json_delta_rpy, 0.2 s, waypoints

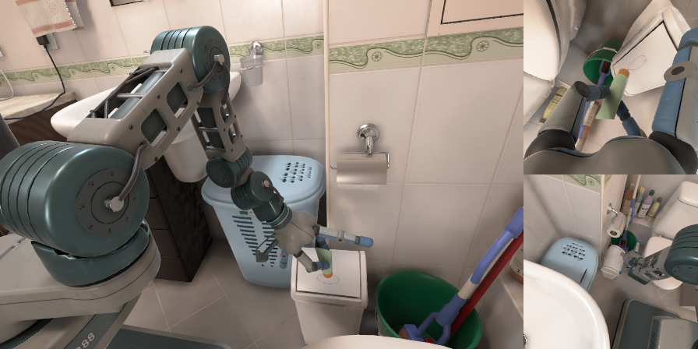R 466 348 473, 56 11 -82, 6 98 17, 14, tips 0 -14 157, 125 0 138, 0 18 154, -125 0 138. Camera 496 -158 1016, -26 83 -50, 97 23 -13

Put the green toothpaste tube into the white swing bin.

{"arm": {"position": {"x": 12.6, "y": -3.0, "z": 1.7}, "rotation": {"roll": 4.5, "pitch": -5.9, "yaw": -1.2}, "grip": 0.00, "thumb": {"thumb_x": 0.0, "thumb_y": 5.2, "thumb_z": -2.4}, "index": {"index_x": 0.2, "index_y": 0.0, "index_z": 0.3}, "middle": {"middle_x": 0.0, "middle_y": -6.1, "middle_z": -3.0}, "ring": {"ring_x": -0.2, "ring_y": 0.0, "ring_z": 0.3}}}
